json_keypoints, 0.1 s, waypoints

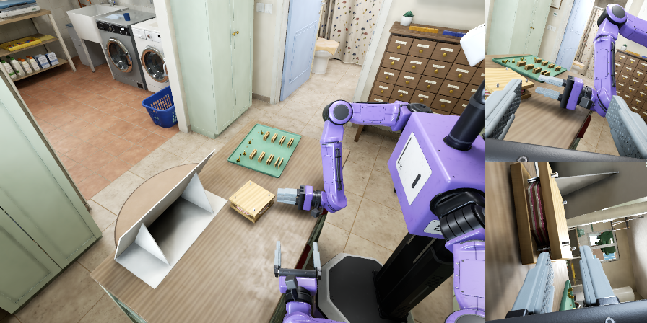R 530 3 57, 100 2 -3, 3 -2 100, 31. L 468 285 163, 8 -100 6, -99 -7 13, 94. Base. Camera 542 710 868, 14 -73 -67, -98 -19 -1
{"right": {"points": [410.2, -0.1, 61.3, 529.3, 3.2, 32.1, 530.9, 2.0, 82.8]}, "left": {"points": [458.3, 404.3, 155.1, 411.1, 281.0, 170.1, 523.9, 288.7, 155.3]}, "base": [0.0, 0.0, 0.000]}

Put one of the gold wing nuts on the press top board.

{"right": {"points": [396.7, -0.2, 80.1, 515.8, 2.9, 51.1, 517.4, 1.6, 101.8]}, "left": {"points": [457.4, 403.9, 155.7, 411.2, 280.2, 170.4, 523.9, 288.9, 155.3]}, "base": [0.0, 0.1, 0.000]}
